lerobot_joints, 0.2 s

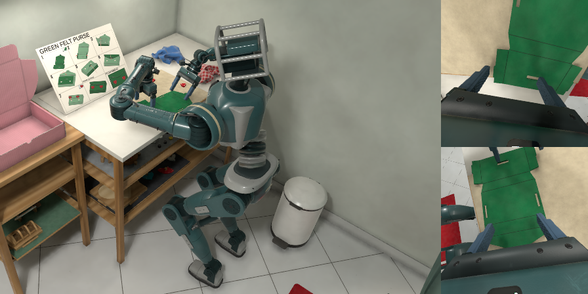R joints 108 62 -112 122 -67 46 -33, 399 -126 47, 9 61 -79, 99 -14 1, 90. L joints 89 21 -83 92 89 -97 151, 468 51 41, 1 0 -100, -99 15 -1, 100. Torso joints 243. Base. Camera -572 1257 1154, 34 -69 -64, -82 -55 14
{"right_j1.pos": 107.7, "right_j2.pos": 61.9, "right_j3.pos": -112.2, "right_j4.pos": 122.1, "right_j5.pos": -66.8, "right_j6.pos": 46.0, "right_j7.pos": -33.1, "right_grip.pos": 82, "left_j1.pos": 89.0, "left_j2.pos": 21.4, "left_j3.pos": -83.1, "left_j4.pos": 91.7, "left_j5.pos": 88.6, "left_j6.pos": -96.6, "left_j7.pos": 151.4, "left_grip.pos": 91, "t1.pos": 243.0, "forward.pos": 0.0, "left.pos": 0.0, "turn_left.pos": 0.0}

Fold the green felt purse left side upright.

{"right_j1.pos": 106.3, "right_j2.pos": 61.7, "right_j3.pos": -113.0, "right_j4.pos": 122.6, "right_j5.pos": -68.7, "right_j6.pos": 44.3, "right_j7.pos": -32.7, "right_grip.pos": 82, "left_j1.pos": 87.9, "left_j2.pos": 22.1, "left_j3.pos": -83.6, "left_j4.pos": 92.2, "left_j5.pos": 87.6, "left_j6.pos": -95.7, "left_j7.pos": 151.5, "left_grip.pos": 91, "t1.pos": 243.0, "forward.pos": 0.2, "left.pos": -0.1, "turn_left.pos": 0.0}
